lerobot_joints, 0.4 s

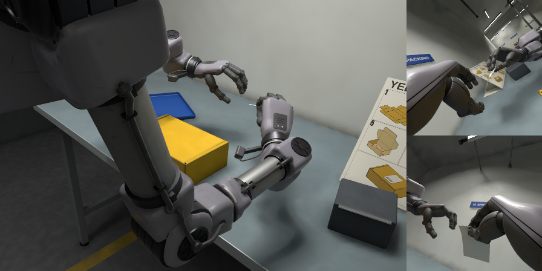R joints 12 -3 82 115 -47 -95, 590 -4 982, 60 77 -22, 28 5 96, 0, tips 15 40 124, 21 51 125, 5 51 125, -12 57 121, -29 53 109. L joints 29 10 79 84 -73 -70, 621 121 972, 29 -64 -72, -27 66 -70, 42, tips 15 -18 124, 23 -76 125, 5 -76 125, -13 -76 122, -34 -76 110. Torso joints 491. Base. Camera -76 -489 1317, 61 64 -47, 74 -67 4
{"right_j1.pos": 12.0, "right_j2.pos": -3.2, "right_j3.pos": 82.4, "right_j4.pos": 115.3, "right_j5.pos": -47.2, "right_j6.pos": -95.3, "right_grip.pos": 0, "right_thumb_x.pos": 15.1, "right_thumb_y.pos": 40.1, "right_thumb_z.pos": 123.7, "right_index_x.pos": 20.8, "right_index_y.pos": 51.1, "right_index_z.pos": 124.7, "right_middle_x.pos": 5.0, "right_middle_y.pos": 51.1, "right_middle_z.pos": 124.8, "right_ring_x.pos": -11.7, "right_ring_y.pos": 57.2, "right_ring_z.pos": 121.1, "right_little_x.pos": -29.3, "right_little_y.pos": 52.8, "right_little_z.pos": 109.3, "left_j1.pos": 28.8, "left_j2.pos": 10.5, "left_j3.pos": 78.6, "left_j4.pos": 84.4, "left_j5.pos": -72.9, "left_j6.pos": -69.5, "left_grip.pos": 44, "left_thumb_x.pos": 14.9, "left_thumb_y.pos": -18.4, "left_thumb_z.pos": 124.2, "left_index_x.pos": 23.1, "left_index_y.pos": -75.6, "left_index_z.pos": 125.4, "left_middle_x.pos": 5.0, "left_middle_y.pos": -75.5, "left_middle_z.pos": 125.3, "left_ring_x.pos": -13.3, "left_ring_y.pos": -75.8, "left_ring_z.pos": 121.8, "left_little_x.pos": -34.1, "left_little_y.pos": -75.7, "left_little_z.pos": 109.6, "t1.pos": 491.2, "forward.pos": 0.0, "left.pos": 0.0, "turn_left.pos": 0.0}

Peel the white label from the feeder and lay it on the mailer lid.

{"right_j1.pos": 12.3, "right_j2.pos": -3.7, "right_j3.pos": 81.2, "right_j4.pos": 115.7, "right_j5.pos": -47.4, "right_j6.pos": -96.6, "right_grip.pos": 0, "right_thumb_x.pos": 15.0, "right_thumb_y.pos": 46.1, "right_thumb_z.pos": 121.7, "right_index_x.pos": 20.8, "right_index_y.pos": 46.1, "right_index_z.pos": 122.7, "right_middle_x.pos": 5.0, "right_middle_y.pos": 47.1, "right_middle_z.pos": 123.8, "right_ring_x.pos": -11.9, "right_ring_y.pos": 57.0, "right_ring_z.pos": 121.0, "right_little_x.pos": -29.3, "right_little_y.pos": 51.8, "right_little_z.pos": 109.3, "left_j1.pos": 28.9, "left_j2.pos": 10.5, "left_j3.pos": 78.5, "left_j4.pos": 84.4, "left_j5.pos": -73.0, "left_j6.pos": -69.5, "left_grip.pos": 44, "left_thumb_x.pos": 15.0, "left_thumb_y.pos": -18.3, "left_thumb_z.pos": 124.2, "left_index_x.pos": 23.0, "left_index_y.pos": -75.8, "left_index_z.pos": 125.2, "left_middle_x.pos": 5.0, "left_middle_y.pos": -75.3, "left_middle_z.pos": 125.0, "left_ring_x.pos": -13.7, "left_ring_y.pos": -75.6, "left_ring_z.pos": 121.8, "left_little_x.pos": -34.2, "left_little_y.pos": -75.5, "left_little_z.pos": 109.6, "t1.pos": 491.2, "forward.pos": -0.2, "left.pos": 0.1, "turn_left.pos": 0.0}
